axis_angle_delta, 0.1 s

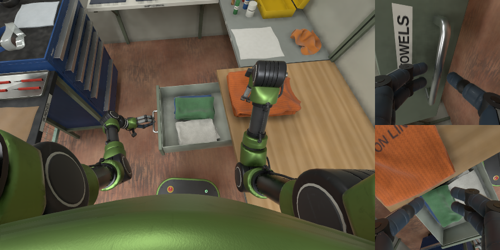R 518 -230 1003, 11 1 -99, -94 31 -10, 37, tips 0 -27 146, 12 27 147, -12 26 147. L 501 239 688, 32 -89 -34, -12 32 -94, 27, tips 0 22 145, 12 -22 146, -12 -22 146. Base. Head 3 66. Camera 93 4 1590, 41 2 -91, 5 -100 0

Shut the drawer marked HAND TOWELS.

right position: 0.0 0.0 0.0; gripper: 3.7; thumb: 0.0 0.0 0.0; index: 0.0 0.0 0.0; middle: 0.0 0.0 0.0
left position: 0.4 -1.0 -0.4; rotation: 0.03 -0.53 0.85 0.1; gripper: 2.8; thumb: 0.0 0.1 0.0; index: 0.0 -0.1 0.0; middle: 0.0 0.0 0.0
head: -0.2 -0.1
